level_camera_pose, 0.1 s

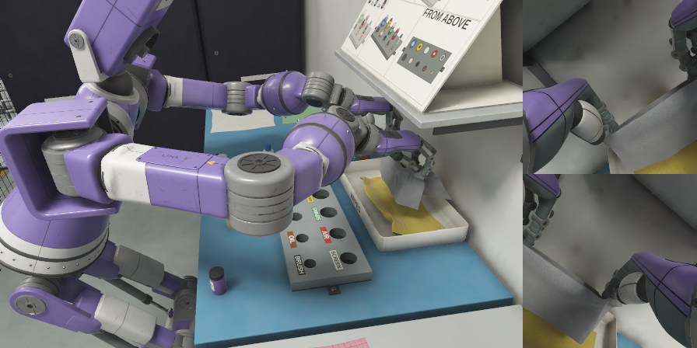R 294 450 708, 42 91 5, 90 -42 12, 0, tips 9 63 118, 22 55 124, 4 75 124, -13 65 122. L 290 445 869, 41 91 0, -91 41 0, 0, tips 7 -46 121, 19 -47 125, 4 -61 124, -12 -51 122. Base. Camera 597, -4 52 85, 100 8 0
R574613427542591505590458512000t500500500i500500500m500500500r500500500 L573611467541591500409541500000t500500500i500500500m500500500r500500500 B500500500

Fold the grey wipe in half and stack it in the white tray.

R579615427542591505590458512000t509512494i499490496m500496500 L578613468542591500409542500000t509487495i500514494
